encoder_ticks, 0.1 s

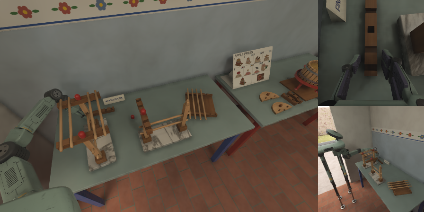R joints -33 84 88 62 71 78 70, 865 -92 771, -5 -46 -88, -99 11 0, 50. Torso joints 621. Base. Camera 95 -307 1590, 59 -26 -76, -40 -92 0
1671,2999,3051,2757,2851,2937,2845,50,621,0,0,2048

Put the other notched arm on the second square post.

1670,2999,3050,2756,2849,2937,2844,17,621,0,0,2048
